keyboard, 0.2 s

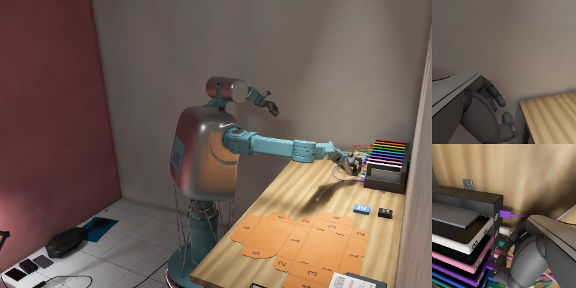R 689 721 1603, 92 1 39, -1 100 0, 2, tips 18 34 106, 18 58 108, 7 45 65. L 338 555 1990, 58 79 -20, -33 0 -94, 6, tips 18 -32 107, 18 -62 108, 6 -43 74. Base. Camera 804, -2 34 94, 100 5 0

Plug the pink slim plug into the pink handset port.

R> d4 s1 j1 x2 L> x1
